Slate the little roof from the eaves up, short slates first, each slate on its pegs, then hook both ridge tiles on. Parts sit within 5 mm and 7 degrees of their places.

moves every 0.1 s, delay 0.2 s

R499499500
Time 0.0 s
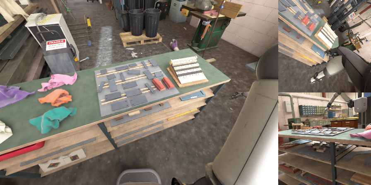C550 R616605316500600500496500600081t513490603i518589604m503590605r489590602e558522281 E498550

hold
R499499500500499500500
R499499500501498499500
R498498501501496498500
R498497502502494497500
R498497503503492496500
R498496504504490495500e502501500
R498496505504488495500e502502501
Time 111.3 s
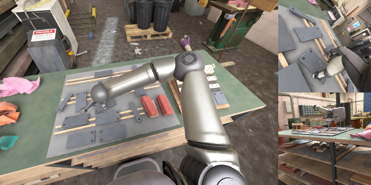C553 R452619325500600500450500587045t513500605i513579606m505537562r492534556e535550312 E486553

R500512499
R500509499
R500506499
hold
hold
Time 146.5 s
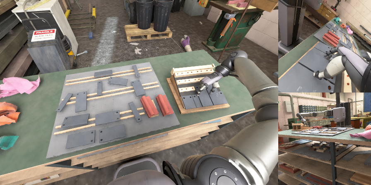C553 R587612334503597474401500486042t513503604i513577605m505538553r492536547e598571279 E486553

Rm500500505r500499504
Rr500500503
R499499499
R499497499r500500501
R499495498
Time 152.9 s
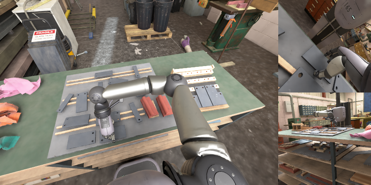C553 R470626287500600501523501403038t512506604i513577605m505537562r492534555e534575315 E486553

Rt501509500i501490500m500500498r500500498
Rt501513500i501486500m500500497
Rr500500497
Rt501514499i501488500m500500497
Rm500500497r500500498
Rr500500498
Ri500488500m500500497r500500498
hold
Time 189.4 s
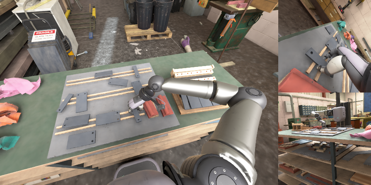C553 R495624314499600499404499473012t513522604i512557605m506537555r492534550e585571296 E486553

R520467503m500501498r500501499
R534465505
R548467508
R560472510
R569478512r500501499
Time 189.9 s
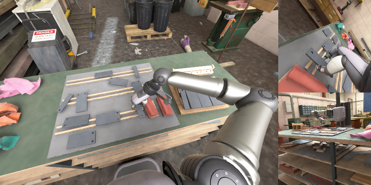C553 R501614315499600500404499473013t513522604i512557605m506538553r492534548e590568292 E486553

R573482513500504500500
R575486513500510499500
R572490512500518499500
R565493511500527499500
R557495509500534499500e514509454
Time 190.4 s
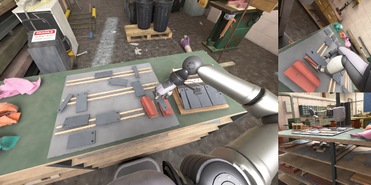C553 R529605320499600500403499477013t513522604i512557605m506538553r492536547e601570274 E486553

R549496508500538499500e511507456
R544497507500539499500
R540497507501540500500
R538497507501540500500
R537497507501540500500
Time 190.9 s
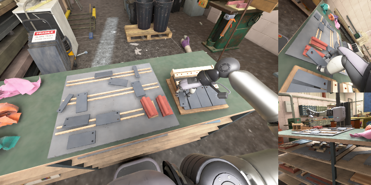C553 R553603324499600500403499523013t513522604i512557605m506538553r492536547e606574256 E486553

R537498507500540499500t501520494
R536498507500541499500
R536498507501541499500
R535498507501541499500
R534499506501540500500
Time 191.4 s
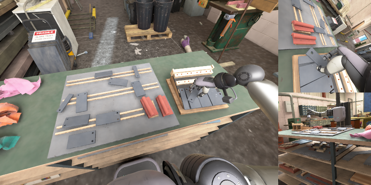C553 R569603327500600501431500573013t513522604i512557605m506538553r492536547e607576243 E486553

R533499506500540500500
R533499506500541500500
R532500507500541499500
R531500507501541499500
R529500507501541499500
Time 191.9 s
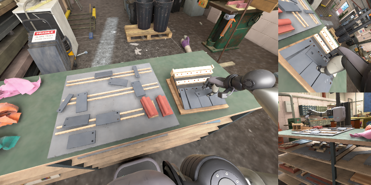C553 R584602330501600501483499599013t513522604i512557605m506538553r492536547e606575236 E486553

R528500506501541499500
R527500506500541499500
R525501506500541499500
R524501506500541500500
R522502505501541500500
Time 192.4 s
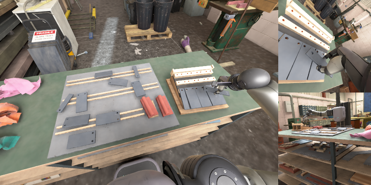C553 R598603333502600500547499589013t513522604i512557605m506538553r492536547e607573241 E486553

R520502505501541499500
R519503505500541499500
R518503505500541499500
R517505504500539499500
R515506504500535499500
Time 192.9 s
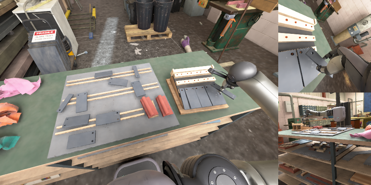C553 R607604335502600499585499553013t513522604i512557605m506538553r492536547e607572250 E486553

R512507504500529500500
R509509504500521500500
R505508503500513500500
R502505502500506499500t500520493
hold
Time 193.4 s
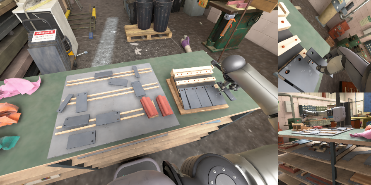C553 R613607336502600498600499507013t513522604i512557605m506538553r492536547e605571261 E486553

hold
hold
R498501502498497500500
R497503504497495499500
R497506505
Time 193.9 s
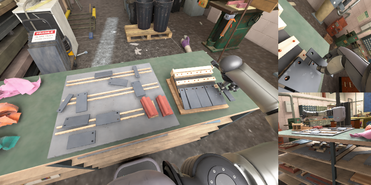C553 R614609337502600498600498502013t512522604i512557605m506538553r492536547e605572263 E486553

R498508505498497499500
R499509503
R499508502
R498506501
R498504501
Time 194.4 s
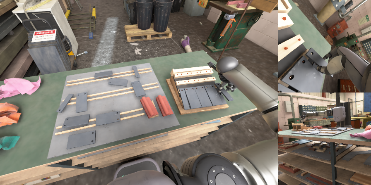C553 R614612338503600495600497507013t512522604i512557605m506538553r492536547e604572264 E486553

hold
hold
R499500500
hold
hold
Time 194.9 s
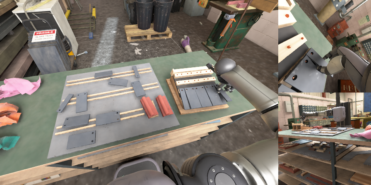C553 R613614339503600495600497507013t512522604i512557605m506538553r492536547e604572265 E486553

hold
hold
hold
hold
hold
Rt503520494e500504501
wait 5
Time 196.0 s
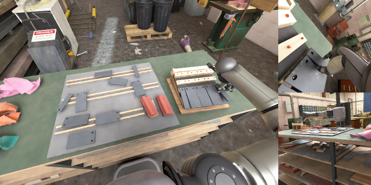C553 R613613339503600494600497507013t512522604i512557605m506538553r492536547e604572265 E486553

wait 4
Rt502513496i503486496
Rt500503499i500497499
R499499500t500499500i500501500
Rt500497500i500502500
Rt500496500i500503500
Rt500494500i500504500m500500501r500500501
Rt501485500i500512500m500499504r500499504
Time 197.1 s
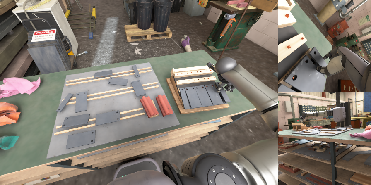C553 R613613339503600494600497507016t512521604i512560605m506538553r492536547e604572265 E486553

Rt501481500i500517500m500498506r500498505
Rt501483500m500499506r500498505
Rt501487500m500500505r500499504
Rt501492500m500500504r500500503
Rt501497500
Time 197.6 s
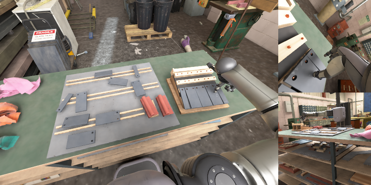C553 R613613339503600495600497507043t512501604i512577606m506536559r492534552e604572265 E486553

Rt500502500
R499499499t500504500r500500501
R499497499
R498495499t500503500
R496491498t500501500
R489487497e500499501
R480484496
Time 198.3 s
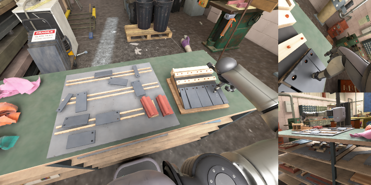C553 R613612339503600494600497507045t513500604i512578605m506536562r492534555e604572265 E486553

R466484496e498498507
R453487496e495496512
R439490496e493495520
R431493495
R424495493
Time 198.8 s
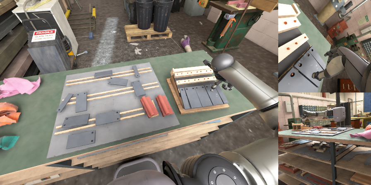C553 R604607338503600495600497507045t513500604i512578605m506536562r492534555e604571267 E486553

R421497491e479445531
R416498488499499500500e467430535
R409495484499497499500e453411536
R409490479500495497500e443404533
R417493476501491498500
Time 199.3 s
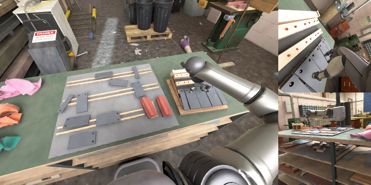C553 R575610337501600495599500511045t513500604i512578605m506536562r492534555e598565278 E486553

R423501480500483500500
R423505483500476502500e452474525
R422505484500472502500e452482525
R421505483500470502500e452486523
R422505482500468502500e450489520
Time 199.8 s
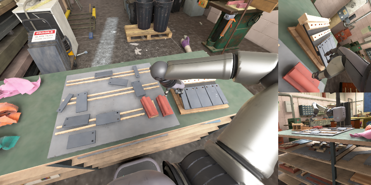C553 R541607330505600496596497528045t513500604i512578605m506536562r492534555e576536291 E486553

R424506481500467502500e449491517
R425506480500467502500e449494515
R426507479500467502500e449497513
R427507478500466502500e450499510
R429507478499465502500e453501507
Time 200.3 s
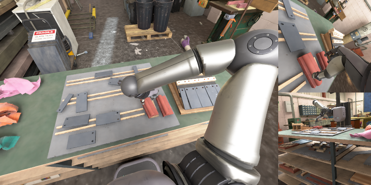C553 R510609323505600499575497566045t513500604i512578605m506536562r492534555e556530299 E486553

R432507477499463502500e458502505
R435507478499462502500e463504504
R440508478500461502500e470506504
R446508480500461502500
R454509481500464502500
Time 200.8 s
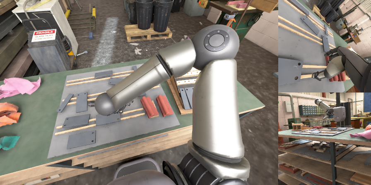C553 R481612314503600501534498594045t513500604i512578605m506536562r492534555e536530302 E486553

R463509484499469502500
R473510488499478502500
R482510492499485501500
R490507495
hold
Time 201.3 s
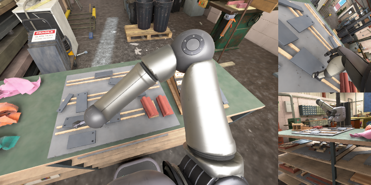C553 R463616307501600501486499599045t513500604i512578605m506536562r492534555e528533303 E486553

hold
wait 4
R501500500
hold
hold
R500499500
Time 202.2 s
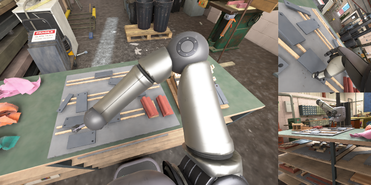C553 R461618306500600500480500598045t513500604i512578605m506536562r492534555e526534303 E486553

hold
hold
R499508498
R499516497
R499519497e491512506
R499516498
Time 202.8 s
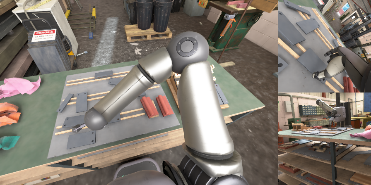C553 R461619306500600500480500598045t513500604i512578605m506536562r492534555e526534303 E486553

R500511499
R500507499
R500504499
hold
hold
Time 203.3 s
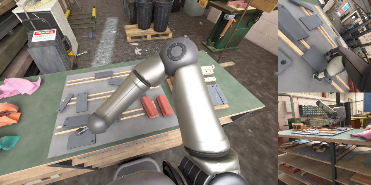C553 R461625306500600500480500598045t513500604i512578605m506536562r492534555e523538305 E486553

hold
Rt500505500i501497500
Ri501496500
Rt500505500
Rt500505500i500495500
Ri500495500
Rt500501500i499500500
Rt500506500i500493500r500500499
Rt501515499i501485499m500500498r500500498
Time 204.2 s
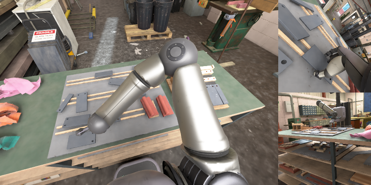C553 R461625305500600500480500598037t513506604i513574605m506536562r492534555e523538305 E486553

Rt501521498i502479498m500500497
Rr500500497
Rt501522497i502478497m500500497
Rm500500497r500500498
Rr500500498
R500496500m500500497r500500498
R501493500501499500500
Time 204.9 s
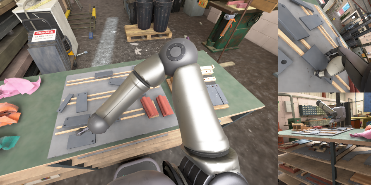C553 R461625305500600500480500598034t513508604i513572605m506536557r492534552e523538305 E486553

R504487503501497500500m500500497r500500498
R509482506500494500500
R517479511500487499500
R523479515500480499500m500501499r500501499
R530481519501473498500
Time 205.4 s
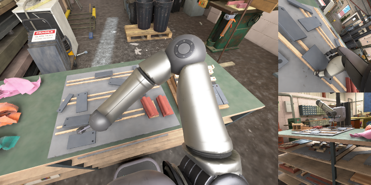C553 R462621307500600501476499597034t513508604i513572605m506536554r492534549e526536305 E486553

R536482521501469498500
R543483523502466497500
R548484524502464498500t502521497r500501499e584509477
R551485524502464498500e581514471
R552486523502466498500e573518467
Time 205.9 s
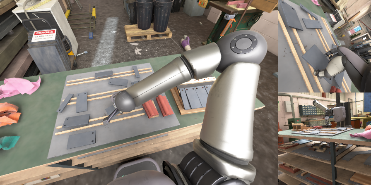C553 R477614315502600502439500579035t513508604i513572605m506537553r492535548e552532301 E486553

R553487522503467498500
R553488521503468499500
R555489521503468499500
R558489521503467499500
R562490520503466499500
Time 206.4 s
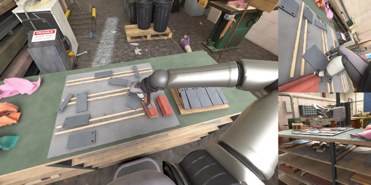C553 R499608325502600506410500543035t513508604i513572605m506537553r492536547e583540288 E486553

R565490518503466499500
R568490517502469499500
R572491517502474499500
R575492516501481499500
R578493515
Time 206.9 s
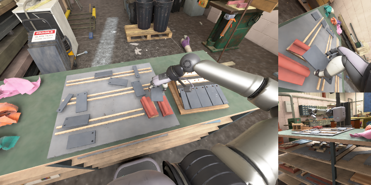C553 R525604334499599510400499499035t513508604i513572605m506537553r492536547e598559278 E486553

R575497512
R568501509
R554507506
R537511505
R521512503
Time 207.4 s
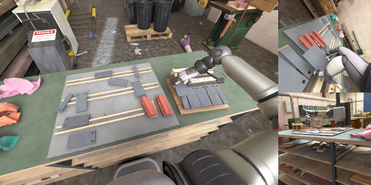C553 R556603340496599511401498486035t513508604i513572605m506537553r492536547e602567272 E486553

hold
hold
hold
R499499500
hold
R499499500501500500500
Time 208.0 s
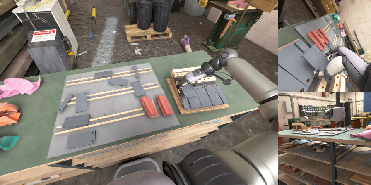C553 R563607341498599511401499486035t513508604i513572605m506537553r492536547e602570270 E486553

R499499499503500501500
R500500499504499501500
R500504500504499501500
R500507501
R499509501501500500500
R499508501
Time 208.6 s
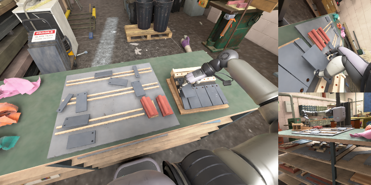C553 R563607341497599514401499486035t513508604i513572605m506537553r492536547e603571269 E486553

R499506501
R499504501
R499502500
R499501500
hold
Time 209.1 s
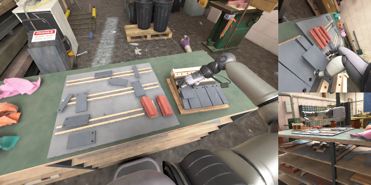C553 R563611341497599515401499486035t513508604i513572605m506537553r492536547e603571269 E486553

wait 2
Rt500511499i500489499
Rt500499500i500499500
Rt500499500i500502500
Rt500498500i500503500
Rt500497500i500504500
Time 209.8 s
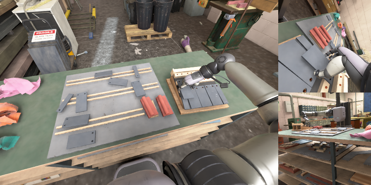C553 R563611342497599515401499486037t513506604i513573605m506537553r492536547e603571270 E486553

Rt500494500i500505500m500499502r500499502
Ri500503500m500500505r500499504
Rt500497500m500499507r500499504
Rr500499505
Rt499500500m500500505r500499504
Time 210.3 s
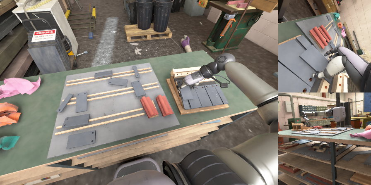C553 R563611342497599515401499486045t513500604i513578605m506537556r492535550e603571270 E486553

Rr500499504
R499499499r500500502
R499497499
R499494498
R496489499
R490483499
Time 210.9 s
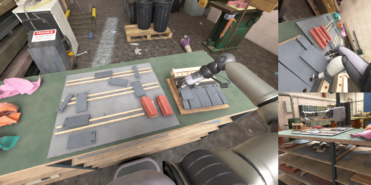C553 R563611342497599515401499486045t512500604i513578605m506537562r492534555e603571269 E486553

R479479502
R466479505500499500500
R451483509
R439488511500499500500
R429493512500499500500e478466531
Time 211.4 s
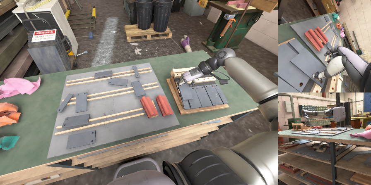C553 R558605342497599515401499485045t512500604i513578605m506537562r492534555e602568271 E486553

R422497511500498500500e471467536
R418501509e465470539
R416504507e460473539
R416506505500499501500e456477538
R416507502e452481537
